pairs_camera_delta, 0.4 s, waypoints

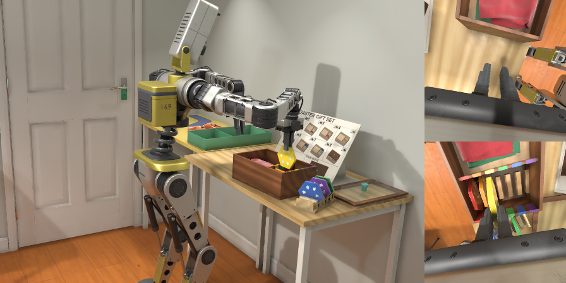R 305 23 1944, -4 97 25, 82 -11 56, 9. L 129 -44 2215, 10 99 3, -82 10 -57, 18. Base. Camera 686, 4 -97 -25

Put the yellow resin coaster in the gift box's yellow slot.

R: position x=-2 y=+63 z=+16 rotation rx=+0.0 ry=+0.0 rz=-0.1 grip=-9 | base forward=+0 left=+0 turn_left=+0.0
